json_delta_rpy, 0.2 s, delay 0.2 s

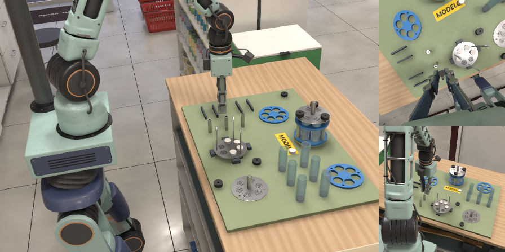R 437 85 119, 0 1 -100, -20 -98 -1, 18. Base. Camera 148 -1032 832, 13 82 -56, 98 -20 -7

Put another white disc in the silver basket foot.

{"arm": {"position": {"x": -9.3, "y": -39.2, "z": 10.9}, "rotation": {"roll": -0.2, "pitch": -0.3, "yaw": -7.3}, "grip": 0.08}}
